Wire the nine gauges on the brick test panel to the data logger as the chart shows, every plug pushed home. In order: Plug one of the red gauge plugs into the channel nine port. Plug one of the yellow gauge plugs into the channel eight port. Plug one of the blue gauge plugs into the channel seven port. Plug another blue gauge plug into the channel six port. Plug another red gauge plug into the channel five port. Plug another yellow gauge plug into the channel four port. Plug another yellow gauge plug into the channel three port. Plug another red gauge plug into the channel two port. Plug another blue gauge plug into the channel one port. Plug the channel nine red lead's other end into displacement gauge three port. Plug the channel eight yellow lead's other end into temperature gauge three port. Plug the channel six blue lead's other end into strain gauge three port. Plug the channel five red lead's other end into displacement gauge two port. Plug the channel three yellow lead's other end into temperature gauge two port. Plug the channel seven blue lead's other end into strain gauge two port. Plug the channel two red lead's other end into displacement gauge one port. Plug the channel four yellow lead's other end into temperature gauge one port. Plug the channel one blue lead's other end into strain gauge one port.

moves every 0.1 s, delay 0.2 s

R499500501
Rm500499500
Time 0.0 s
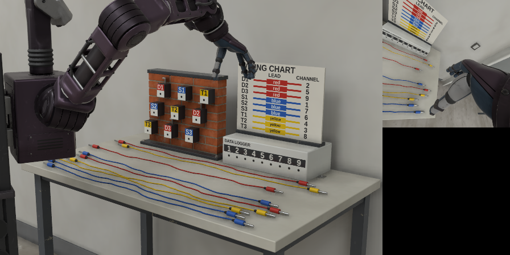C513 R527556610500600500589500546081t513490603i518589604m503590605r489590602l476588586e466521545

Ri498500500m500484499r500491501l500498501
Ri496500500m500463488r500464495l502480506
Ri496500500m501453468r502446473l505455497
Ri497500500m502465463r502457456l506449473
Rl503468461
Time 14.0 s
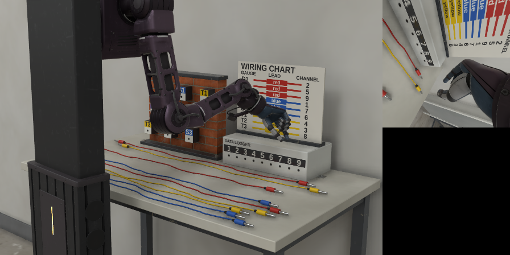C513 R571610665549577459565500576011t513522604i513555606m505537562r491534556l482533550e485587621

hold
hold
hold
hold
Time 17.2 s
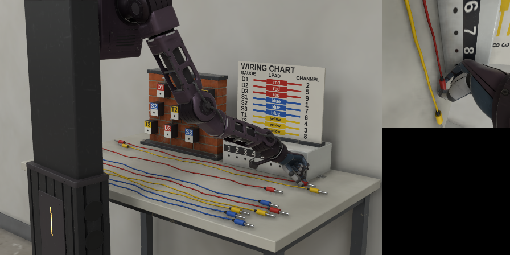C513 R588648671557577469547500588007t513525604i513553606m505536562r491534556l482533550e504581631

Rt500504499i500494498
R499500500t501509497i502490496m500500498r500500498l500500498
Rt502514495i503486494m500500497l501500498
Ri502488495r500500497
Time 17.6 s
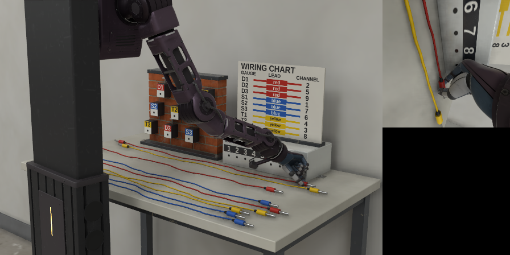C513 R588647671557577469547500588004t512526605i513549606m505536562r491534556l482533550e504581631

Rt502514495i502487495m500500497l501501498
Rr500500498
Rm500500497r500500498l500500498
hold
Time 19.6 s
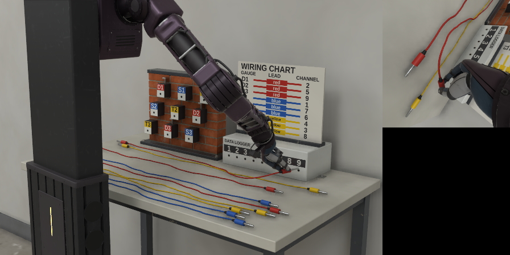C513 R573636665579561498467545583003t513528604i516549606m505538553r492536547l482535543e519564597

R510509514484471498500
R508504509487477498500
R504501504t503514496i500485494
R499500501497496500500t503512496i500487495
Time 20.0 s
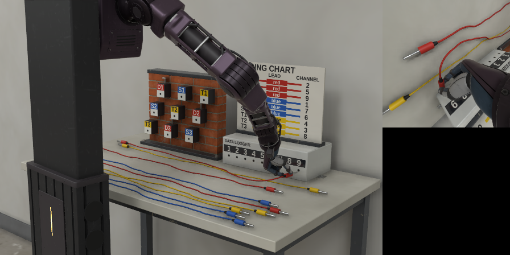C513 R576641671579559515443562554003t513528604i516549606m505538553r492536547l482535543e531558607

Rt503507498i500492497
Rt501506498i501494498r500500501l500500501
Rm500500501l501499501
Rm500500502r500500502
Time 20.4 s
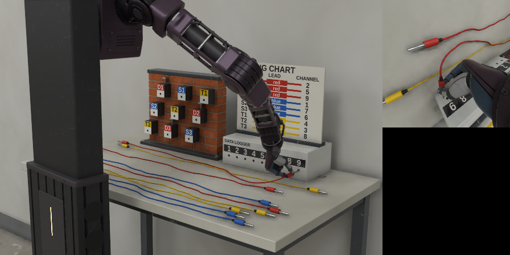C513 R577641671578559518440565548004t515527604i514549606m505538553r492536547l482535543e533555610

Rt499507498l501499501
R499499501500499500500
R500499502499496501500
R502499504497492502500
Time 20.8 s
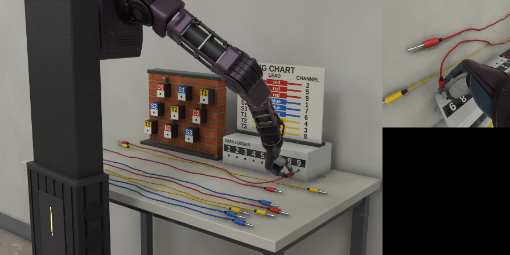C513 R577641671578559518440564548004t514527604i513549606m505538555r492536549l482534544e533555610

R503499505496490503500
R503499506496490504500
R503498505497492503500
R503498505
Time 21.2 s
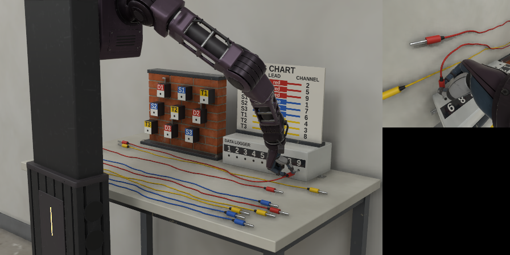C513 R578641673575562524434564539004t514527604i513549606m505538555r492536549l482534544e536553613

R502499505
R502499506
R503499506
hold
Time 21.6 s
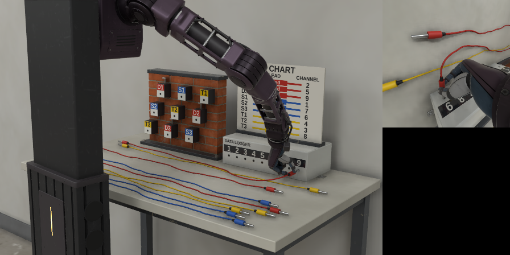C513 R579641675572564526431564534004t514527604i513549606m505538555r492536549l482534544e537552617

R501499502
hold
Rt499506499i501493498
hold
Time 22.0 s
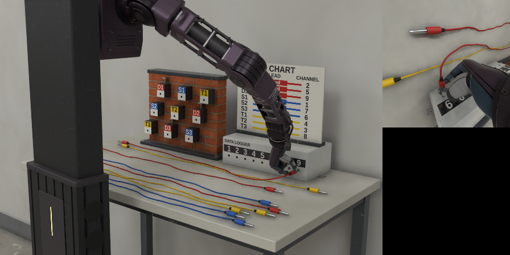C513 R580641676572564526431564534004t514527604i513549606m505538555r492536549l482534544e537553618

R499500500501501499500
R499500500503505497500t500505498i501494498m500499501l500500501
R498500500506510495500r500499501
R498500501508512494500i501495498m500500502
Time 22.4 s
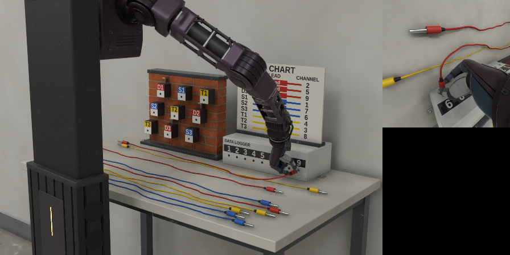C513 R580641676573564526432564535004t513527605i513549606m505538555r492536549l482534544e537553618

R498500502508511494500t500505499m500500501l500500501
R498499501504505497500m500500501r500500501
R499499500500500499500
hold
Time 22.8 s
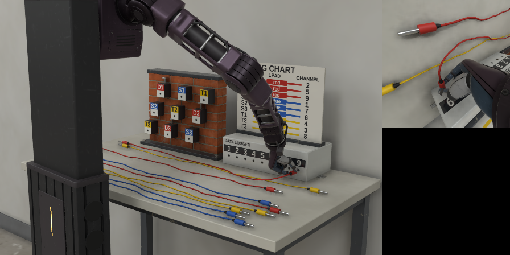C513 R580641677580556521442564550004t512526604i514549605m505537557r492535550l482534545e534556615

R500499500499499500500
hold
hold
Rt502505499
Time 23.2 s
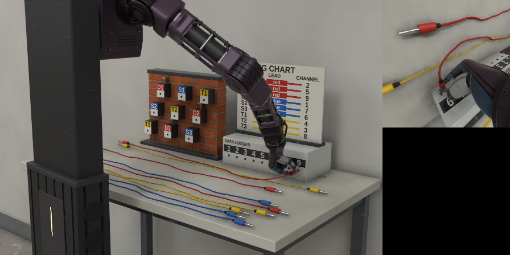C513 R580641677580557521441565549004t511527604i514549605m505537557r492535551l482534546e534556615

hold
Rt503510497i501491497
Rt503513496i502488496m500500498r499500498l500500499
Rl500500498
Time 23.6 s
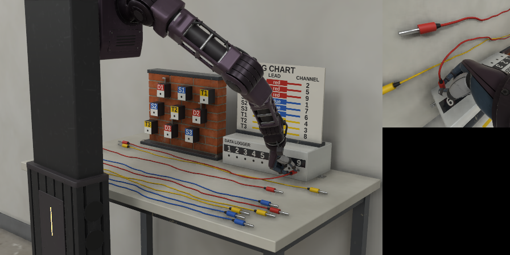C513 R580641676580557521441564549004t512527604i514549605m505537557r492535551l482534546e534555615

Rm500500498
R500499502m500501498r500501498l500501498
R501499503
R503499505
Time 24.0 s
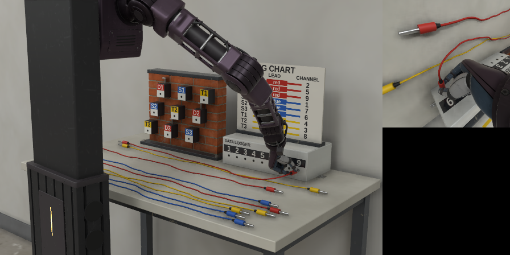C513 R580641677580557521441564549003t512527604i514549605m506537555r491535549l482534544e534555615

R504499506
R506499508t502515495i502486495m500500499
R506499508t502517494i502483493
R505499506t501519493i503480491
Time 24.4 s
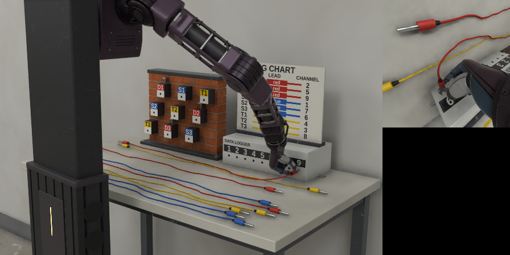C513 R581641678580557521441565549003t514528604i514549605m506538553r491536547l481535543e535555617

R504499505t501521491i504477489
Rt501523490i505475488
Rt500524489i505474487
hold
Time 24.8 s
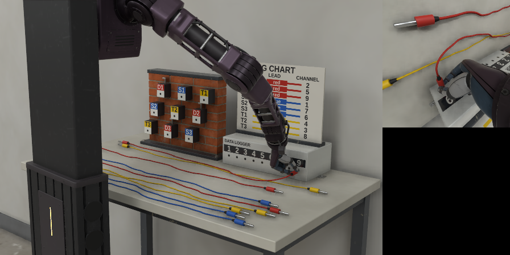C513 R582641679579557521441565548001t515529604i513549605m506538553r491536547l481535543e535555619

R503499503t500517493i503481492
R500499501t500505498i501494498
R497499499t500498500i499501500
Rt500496500i498503499
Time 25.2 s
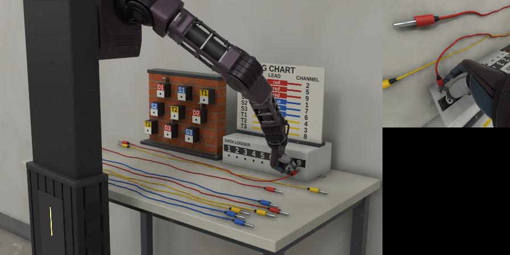C513 R582640679579557521441564548001t515530604i515549606m506538553r491536547l481535543e535555619

R498500499t500496500i499503499
hold
R498500499t499498500i499504500m500500502r500500501l500500501
R496502495499501501500t499498500m500499504l501498502
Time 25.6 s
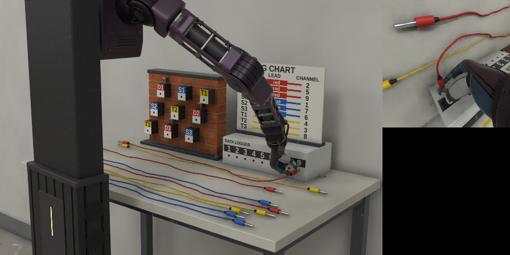C513 R582641678580557521441564549007t515525604i513553605m506538553r491536547l481535543e535555618

R495503492498502502500t498503501i500497501m500499509r500498508l501498507
R496502493i500496500
Ri501494500
R499500500t499505500i501493500
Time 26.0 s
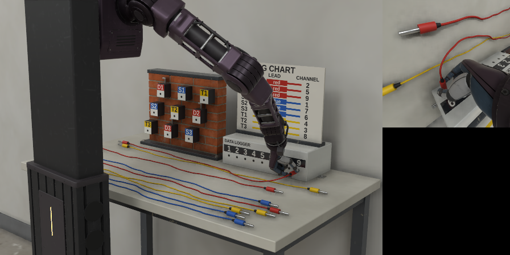C513 R581642676579558519441564549007t514525604i513554606m506536559r492534552l482533547e535556617

Rt499505500i500498500
Rt500506498i501494498
Rt502515494i503484493m500500498r500500498l500500498
Rt503523489i505475488m500500497
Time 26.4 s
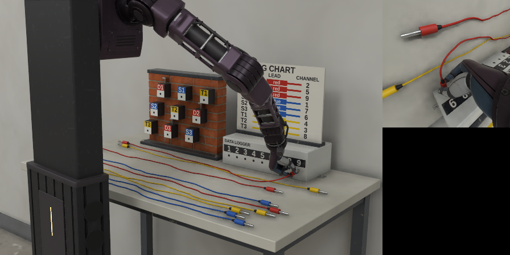C513 R581642676579558519441564548003t513528605i513551606m506537562r491534555l482533550e535556616

Rt503525489i504474487r500500497
Ri504480489m500500497l501500498
Ri503484491r500500498
Rm500500497r500500498l501501498
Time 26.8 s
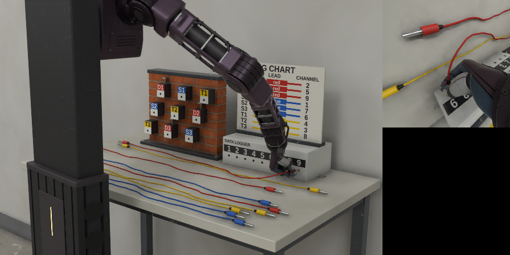C513 R581642675579559519441564548000t514536602i515541603m506537559r492534553l482533548e535556616

Ri503483491r500500498l500500498
Rt502519490m500500497r500500498l500500498
Rr500500498l500500498
Ri503482490m500500498r500501498
Rm500501498r500501498
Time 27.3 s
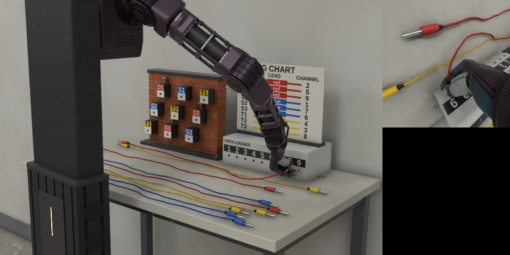C513 R581642675579558519441564548000t514536602i515542603m506537555r492534550l482533545e535556616

R497496502l500501499
R497495501r500501499
R497495502
Rl500501499
R499495504r500501499
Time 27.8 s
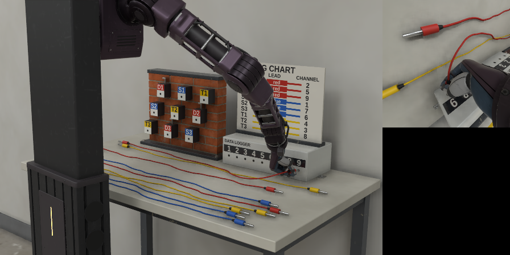C513 R581642675579559519441564548000t514537602i515542603m506538553r492535548l482534543e535555616

R500495505
R501495507
R502496508
R503496509t501518491
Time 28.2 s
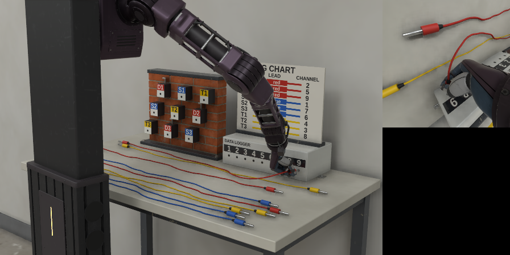C513 R581642675579559519441565548000t515537602i515542603m506538553r492536547l482535543e535555616

R504495510
hold
R502495508
Ri504480489
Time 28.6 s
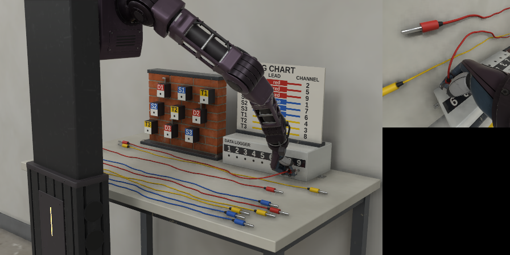C513 R582642676579559518441565548000t516538602i515543604m506538553r492536547l482535542e535555618

hold
Rt499517492i503481490
R500496504t500508497i502490496
R498499500t499500500i500499500
R497500498t499497500i499502500
Rt499496500i499503499
